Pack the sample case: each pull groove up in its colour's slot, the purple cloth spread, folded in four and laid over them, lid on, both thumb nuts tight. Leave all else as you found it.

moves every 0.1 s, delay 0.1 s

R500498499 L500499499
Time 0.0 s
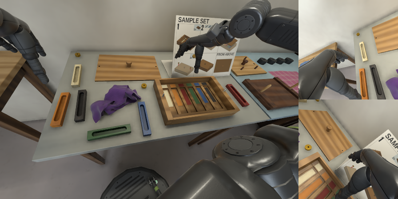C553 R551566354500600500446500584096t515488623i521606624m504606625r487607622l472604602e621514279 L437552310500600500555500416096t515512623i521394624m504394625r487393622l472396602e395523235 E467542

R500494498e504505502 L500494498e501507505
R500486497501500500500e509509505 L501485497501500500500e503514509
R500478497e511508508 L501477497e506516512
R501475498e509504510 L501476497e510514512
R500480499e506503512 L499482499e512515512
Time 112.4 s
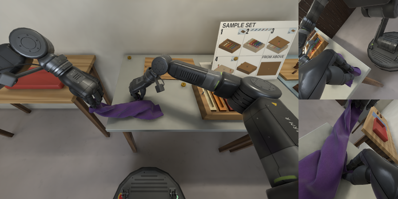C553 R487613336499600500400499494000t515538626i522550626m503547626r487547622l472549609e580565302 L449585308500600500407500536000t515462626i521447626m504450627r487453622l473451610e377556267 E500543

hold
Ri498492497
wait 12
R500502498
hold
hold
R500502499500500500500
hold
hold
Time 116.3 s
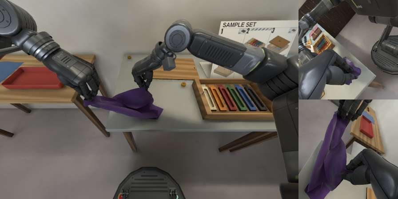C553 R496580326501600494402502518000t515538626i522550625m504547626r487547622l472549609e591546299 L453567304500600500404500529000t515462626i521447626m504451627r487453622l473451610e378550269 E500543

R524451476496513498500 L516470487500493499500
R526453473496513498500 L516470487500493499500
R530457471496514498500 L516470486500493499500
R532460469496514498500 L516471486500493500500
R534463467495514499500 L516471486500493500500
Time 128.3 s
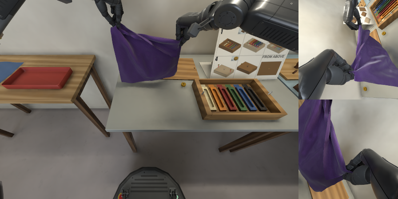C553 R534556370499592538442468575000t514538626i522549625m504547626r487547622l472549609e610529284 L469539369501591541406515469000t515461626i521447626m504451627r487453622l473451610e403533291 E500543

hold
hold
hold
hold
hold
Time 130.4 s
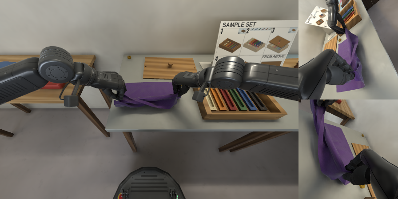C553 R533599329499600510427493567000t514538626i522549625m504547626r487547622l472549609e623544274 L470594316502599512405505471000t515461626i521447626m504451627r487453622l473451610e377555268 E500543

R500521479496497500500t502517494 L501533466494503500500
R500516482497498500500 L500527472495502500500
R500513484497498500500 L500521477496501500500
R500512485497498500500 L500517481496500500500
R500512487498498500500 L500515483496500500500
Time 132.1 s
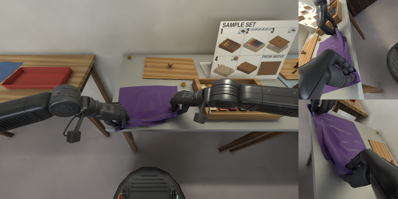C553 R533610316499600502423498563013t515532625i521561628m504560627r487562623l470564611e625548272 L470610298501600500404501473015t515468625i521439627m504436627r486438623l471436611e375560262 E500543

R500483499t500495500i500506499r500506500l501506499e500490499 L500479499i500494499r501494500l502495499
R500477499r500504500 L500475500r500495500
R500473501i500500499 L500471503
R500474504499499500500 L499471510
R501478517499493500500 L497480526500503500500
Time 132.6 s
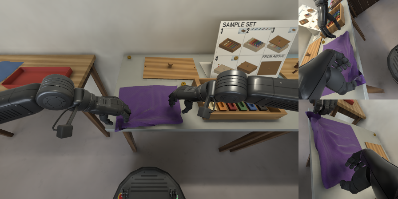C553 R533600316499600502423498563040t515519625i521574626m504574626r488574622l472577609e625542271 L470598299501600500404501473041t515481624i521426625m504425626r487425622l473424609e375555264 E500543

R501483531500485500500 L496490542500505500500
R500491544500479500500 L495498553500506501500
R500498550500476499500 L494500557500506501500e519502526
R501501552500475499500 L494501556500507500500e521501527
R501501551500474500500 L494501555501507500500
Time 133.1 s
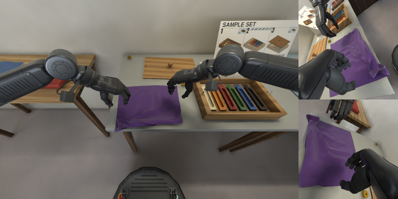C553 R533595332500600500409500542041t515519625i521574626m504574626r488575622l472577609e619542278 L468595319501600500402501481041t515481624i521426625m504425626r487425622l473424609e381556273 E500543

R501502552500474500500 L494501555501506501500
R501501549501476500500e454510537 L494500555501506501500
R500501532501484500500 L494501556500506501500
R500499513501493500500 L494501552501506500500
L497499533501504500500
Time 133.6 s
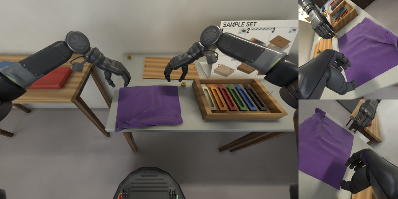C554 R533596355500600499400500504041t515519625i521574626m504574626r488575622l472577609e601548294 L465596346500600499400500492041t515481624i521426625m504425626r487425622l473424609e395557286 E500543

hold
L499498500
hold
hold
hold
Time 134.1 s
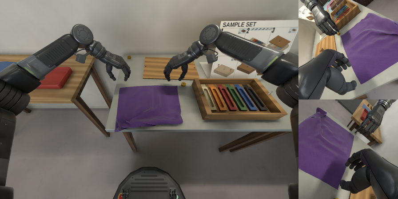C554 R534596356500600500400500503041t515519625i521574626m504574626r488575622l472577609e601548294 L464596355500600500400500496041t515481624i521426625m504425626r487425622l473424609e401557291 E500543

R500511501 L505510499500496500500
R499523503 L509522498500492500500e498508497
R499530504500499501500 L511530498500490499500e497511496
R499528504 L509528498501491499500
R499525502 L506524498
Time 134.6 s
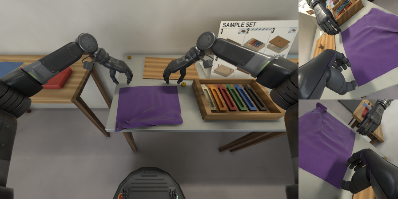C553 R533605357499600499400499502041t515519625i521574626m504574626r488575622l472577609e599553295 L467605355501600500401501486041t515481624i521426625m504425626r487425622l473424609e400561290 E500543

R499520500 L503520498500498500500
R500514499501500500500 L501514499
R500510499 L500510499
L500504499
hold
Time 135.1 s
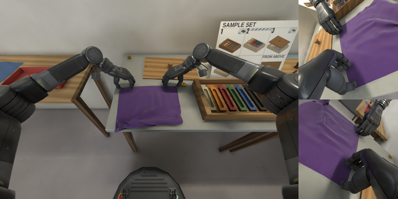C553 R533613358499600500400499502041t516519625i521574626m504574626r488575622l472577609e598557296 L468613355501600500402501483041t515481624i521426625m504426625r487425622l473424609e400564290 E500543

Lt500499500
R501502499
Lt500499501
R500502499t499506500i500494500m500494500r500495500l501496500 Lt500495500i500504500m500505500r500505500l500505500
R499502499 L501502499t500495500
R498502499i500494500m500494500r500495500l500496500 L502502500t500495500i500504500m500505500r500505500l500505500
R497502499t500506500i500494500m500494500r500495500l500496500 L503502500t500496500i500504500m500505500r500505500l500505500
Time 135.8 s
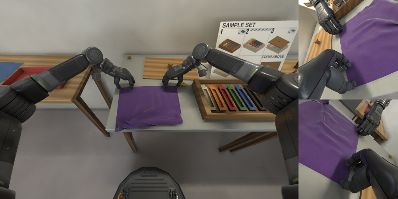C553 R533613358499600500400499502034t515521625i521570626m504570626r488571622l473574609e598557296 L468613355501600500402501483035t515479624i521429625m504429625r487429622l473427609e400564290 E500543

R497502499t500506500i500494500m500494500r500495500l500496500 L503502500t500496500i500504500m500505500r500505500l500505500
R496502499t500506500i500494500m500494500r500495500l500495500 L504502499t500495500i500504500m500505500r500505500l500505500
R496502499t500507500i500494500m500494500r500495500l500495500 L504502499t500495500i500504500m500505500r500505500l500505500
R496502499t501507500i500494500m500494500r500495500l500495500 L504502499t500494500i500504500m500505500r500505500l500505500
R496502499t501507499i500494499m500494499r500495500l500494500 L504502500t500494500i500504500m500506500r500505500l500505500
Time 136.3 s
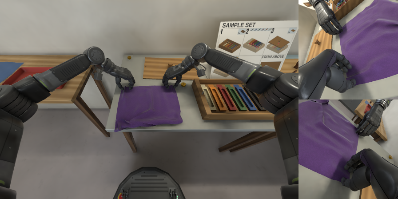C553 R531613359499600500400499502017t514528625i521560626m504560626r488562622l472567609e597557297 L470613356501600500402501483024t515475625i521435625m504437626r487437622l473436609e401564291 E500543

R496502498t501507499i500493499m500494499r500495500l500494500 L504502500t500494500i500505500m500506500r500505500l500505500
R497502498t500506500i500494500m500494500r500495500l500494500 L504502499t500494500i500505500m500506500r500506500l500505500
R497502498t500505500r500494500l500494500 L503502499t500493500i500505500m500506500r500506500l500505500
R496502499t500505500i500495500m500495500r500494500l500494500 L504502499t500493500i500505500m500506500r500506500l500505500
R496502499t500506500i500494499m500495500r500494500l500494500 L504502499t501493499i500505500m500506499r500506500l500505500
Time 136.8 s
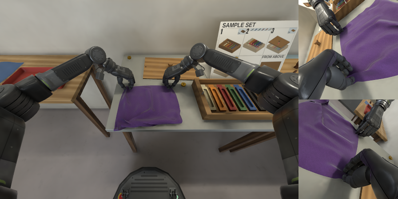C553 R530613359499600500400499502001t515536625i521552626m504551626r488554622l472557610e596557297 L471613356501600500402501483009t514468625i521443625m504446626r487446622l472444609e403564292 E500543

R497502499t500506500r500494500l500494500 L504503499t501492499i500505500m500506499r500506500l500505500
R497502499t501505499m500498499l501495500 L503502499t501493500i500505500l500505500
Rt501510497i499494498m500497498 L503502499t500499500i500506499m500503500
Rt502515495i499491497m501496498 Li500507498
Rt502516495m501495498 Lt501490497i499505498
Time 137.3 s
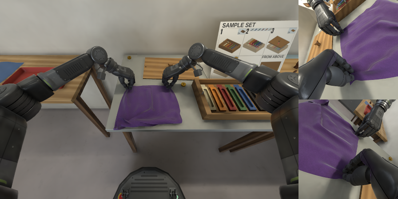C553 R528613359499600501400499502000t514537626i522550625m504549626r487547622l473550610e595557297 L473613356501600500402501482000t514464626i521447626m504451626r487453622l472451609e403564292 E500543

Lt501485496i499506498m501503498
Lt502482495i499507498m501504498
Li499508497
R500500498e500497501 L500500499
R500490498e501492500 L500490499t502483494i499508497
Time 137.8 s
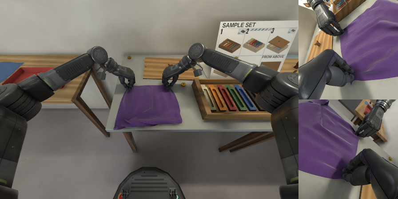C553 R528613359499600501400499502000t515537626i522549625m504548626r488547622l473549610e595557297 L473613356501600500402501482000t514463625i521450626m504452626r487453622l472451609e403564292 E500543

R500476496e503487499 L500478497
R500460490e509481495 L500461490t502483495
R500451481e514476492 L500452481501502500500
R500448474e516475490 L500447475500503500500
R500446472e515476490 L500446474500503500500
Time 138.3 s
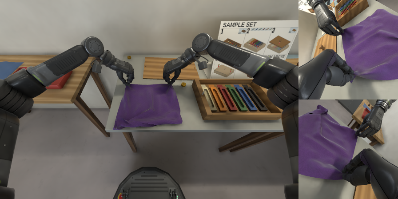C554 R528600355499600500400499502000t515538625i522549625m504548626r488547622l473549610e599550295 L473600352501600500401501483000t514462625i521451625m504452626r487453622l472451609e400559290 E500543

R501446472499499500500e513475489 L500446473500502500500e490475494
R501447472e511476489 L500448473499503500500e491476494
R500446470e511476488 L500446471499503500500e493476494
R500449467e511478487 L500449469499503500500e493479493
R500450464e511479486 L500450465500503500500e493479492
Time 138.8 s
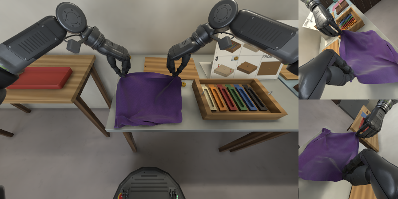C554 R528571339499600500400499501000t515538625i522549625m504548626r488547622l473549610e607535288 L473572338501600500401501489000t514462625i521451625m504452626r487453622l472451609e394544286 E500543

R501454460500499500500e512480484 L500453461500503500500e491482490
R501458456e513483483 L499458457500503500500e491482489
R501462453e512484482 L499462455499503500500
R501465450e512484481 L499464451
R501469448499499500500e511487482 L500467449499502500500
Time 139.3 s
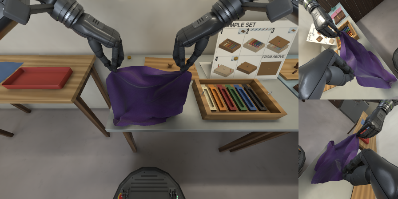C553 R529552321499600501400499500000t515538625i522549625m504548626r488547622l473549610e613527281 L473552320501600501400501493000t514462625i521451625m504452626r487453622l472451609e390537282 E500543

R500468448e511488482 L500467449500503500500
R500468447e509488483 L500469448500503500500
R501469448e508486482 L500469449499503500500
R501473453e506486483 L500472453499503500500
R501483471 L500482471
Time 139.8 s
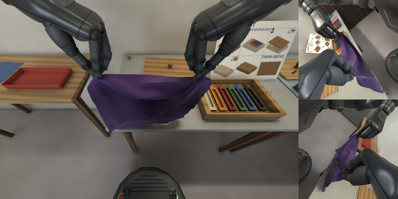C553 R529535294499600501400499500000t515538625i522549625m504548626r488547622l473549610e619520270 L473535293501600501400501498000t514462625i521451625m504452626r487453622l472451609e386528275 E500543

R500493488
hold
hold
hold
L500499498
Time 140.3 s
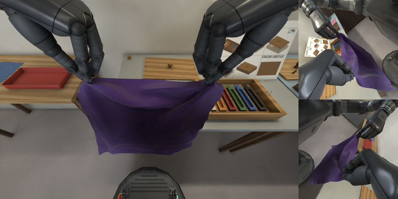C553 R529532289499600500400499500000t515538625i522549625m504548626r488547622l473549610e619519269 L473532288501600500400501499000t514462625i521451625m504452626r487453622l472451609e386527274 E500543

hold
hold
hold
hold
hold
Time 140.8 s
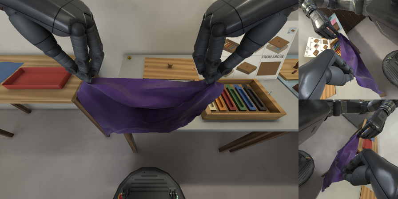C553 R529532289499600500400499499000t515538625i522549625m504548626r488547622l473549610e619519269 L473532288501600500400501499000t514461625i521451625m504451626r487453622l472451609e386527275 E500543

hold
hold
hold
hold
hold
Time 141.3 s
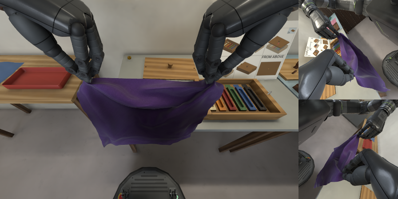C553 R529532289499600500400499499000t515538625i522549625m504548626r488547622l473549610e619519269 L473532288501600500400501499000t514461625i521451625m504451626r487453622l472451609e386527275 E500543

hold
hold
hold
hold
hold
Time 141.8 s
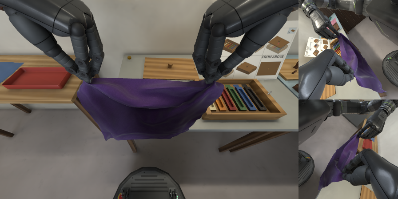C553 R529532289499600500400499499000t515538625i522549625m504548626r488547622l473549610e619519269 L473532288501600500400501499000t514461625i521451625m504451626r487453622l472451609e386527275 E500543

hold
hold
hold
hold
hold
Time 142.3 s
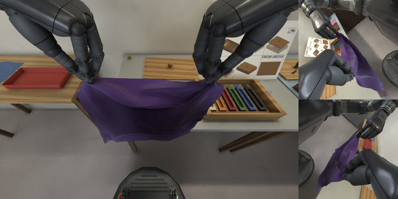C553 R529532289499600500400499499000t515538625i522549625m504548626r488547622l473549610e619519269 L473532288501600500400501499000t514461625i521451625m504451626r487453622l472451609e386527275 E500543

hold
hold
hold
hold
hold
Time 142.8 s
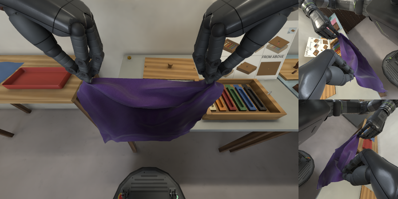C553 R529532289499600500400499499000t515538625i522549625m504548626r488547622l473549610e619519269 L473532288501600500400501499000t514461625i521451625m504451626r487453622l472451609e386527275 E500543

hold
hold
hold
hold
hold
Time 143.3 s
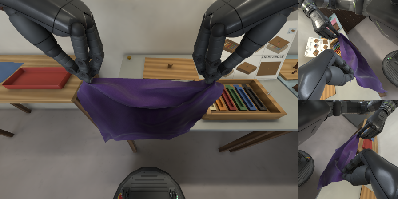C553 R529532289499600500400499499000t515538625i522549625m504548626r488547622l473549610e619519269 L473532288501600500400501499000t514461625i521451625m504451626r487453622l472451609e386527275 E500543

hold
hold
hold
R499522501 L498521500
R498543504 L495543504
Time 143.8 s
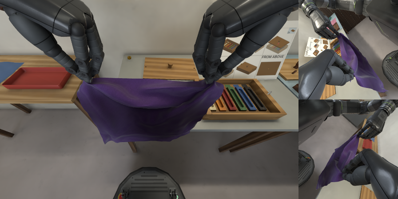C553 R529532289499600500400499499000t515538625i522549625m504548626r488547622l473549610e619519269 L473532288501600500400501499000t514461625i521451625m504451626r487453622l472451609e386527275 E500543

R498554516 L495554516
R498545529e501519509 L496546529e493524499
R499538541e495515514 L498538541e501518506
R500530548e490512518 L499531549
R500527551e488512521 L501527552
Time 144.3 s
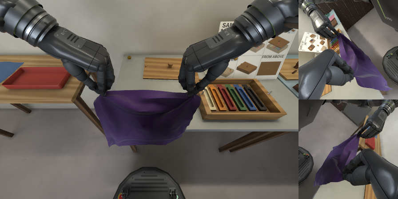C553 R528555301499600499400499499000t515538625i522549625m504548626r488547622l473549610e620529274 L471555301501600500400501499000t514461625i521451625m504451626r487453622l472451609e383540275 E500543

R500527552e485512521 L500528552
R500528549e485514521 L500529549
R500529546e485515520 L500530546
R500533544e484517520 L500534544
R500533543e482515520 L500535543
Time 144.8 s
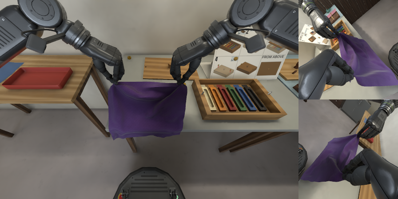C553 R528570326499600499400499499000t515538625i522549625m504548626r488547622l473549610e612536284 L471570326501600499400501499000t514461625i521451625m504451626r487453622l472451609e390547284 E500543

R500534542e481515519 L500535541
R500535541e479518520 L500536540
R500535540e477519520 L500536539
R500535540e474519520 L500537540
R500535540e470519521 L500537540
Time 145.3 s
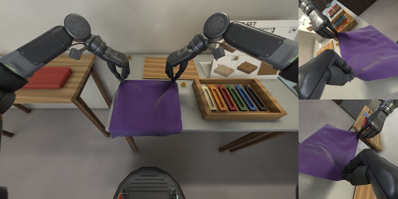C554 R528586345499600499400499499000t515538625i522549625m504548626r488547622l473549610e604543291 L471587344501600499400501499000t514461625i521451625m504451626r487453622l472451609e398553289 E500543

R500534539e468519519 L500535539
R500531536e466518518 L500531536
R500525532e465515517 L501526532
R500518525 L501520526
R500514521 L500515521
